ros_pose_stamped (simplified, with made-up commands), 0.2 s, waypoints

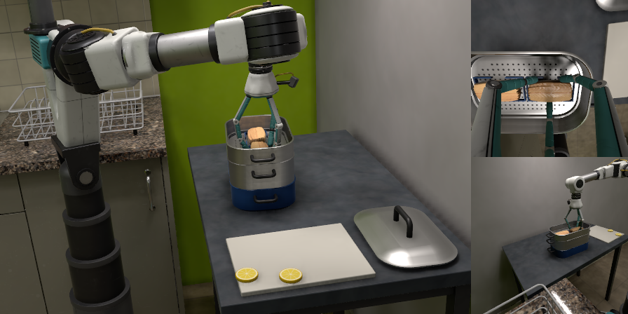R 450 -163 987, 0 0 -100, -82 -57 0, 61, tips 0 -35 199, 30 14 199, -36 21 200. Base. Camera -254 -1407 1527, 41 83 -37, 88 -47 -7
pose: {position: {x: 0.4501, y: -0.1631, z: 0.9871}, orientation: {x: -0.885, y: 0.466, z: 0.000, w: 0.002}}
gripper: {position: 0.0606}
thumb: {thumb_x: 0.0000, thumb_y: -0.0352, thumb_z: 0.1987}
index: {index_x: 0.0298, index_y: 0.0144, index_z: 0.1987}
middle: {middle_x: -0.0362, middle_y: 0.0211, middle_z: 0.1998}
base: {forward: 0.0000, left: 0.0000, turn_left: 0.000}

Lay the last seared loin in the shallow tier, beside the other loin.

pose: {position: {x: 0.4500, y: -0.1630, z: 0.9871}, orientation: {x: -0.885, y: 0.466, z: 0.000, w: 0.002}}
gripper: {position: 0.0659}
thumb: {thumb_x: 0.0000, thumb_y: -0.0392, thumb_z: 0.1987}
index: {index_x: 0.0338, index_y: 0.0179, index_z: 0.1987}
middle: {middle_x: -0.0386, middle_y: 0.0226, middle_z: 0.1998}
